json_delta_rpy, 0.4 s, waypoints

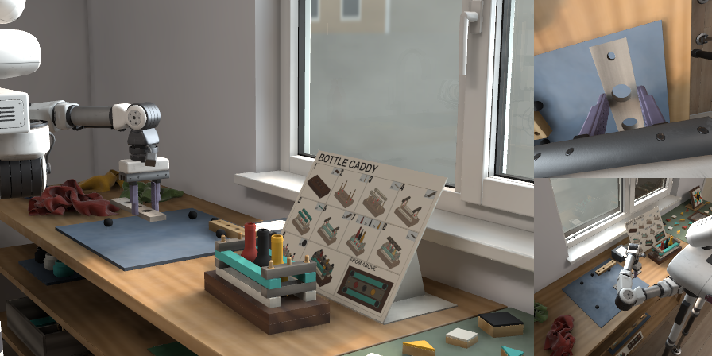R 551 45 120, -1 0 -100, -100 2 1, 41. Base. Camera -252 -1673 538, 55 82 -18, 83 -56 0

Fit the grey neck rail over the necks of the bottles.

{"arm": {"position": {"x": 12.3, "y": -149.8, "z": 33.7}, "rotation": {"roll": 0.1, "pitch": -0.3, "yaw": -1.4}, "grip": 0.28}}
